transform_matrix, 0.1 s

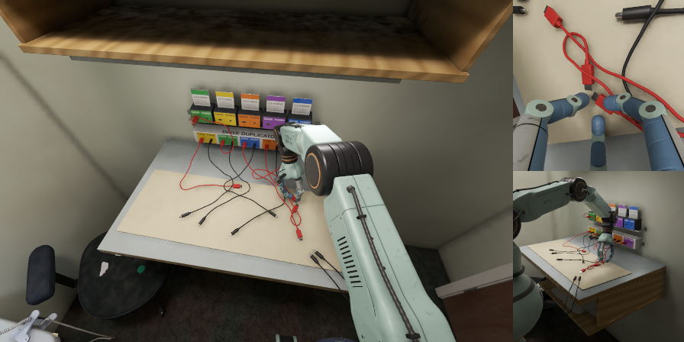R 528 136 852, -39 -25 -88, 75 46 -47, 23, tips 0 -22 146, 14 8 144, -19 11 147. Base. Head 8 50. Camera 46 221 1555, 64 9 -77, 14 -99 0
matrix: -0.527 0.753 -0.394 0.528 0.850 0.463 -0.251 0.136 -0.006 -0.467 -0.884 0.852; gripper: 0.023; thumb: 0.000 -0.022 0.146; index: 0.014 0.008 0.144; middle: -0.019 0.011 0.147
base: 0.000 0.000 0.000
head: 0.141 0.871

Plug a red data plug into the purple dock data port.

matrix: -0.527 0.752 -0.396 0.526 0.850 0.463 -0.252 0.137 -0.006 -0.470 -0.883 0.844; gripper: 0.028; thumb: 0.000 -0.021 0.146; index: 0.020 0.012 0.148
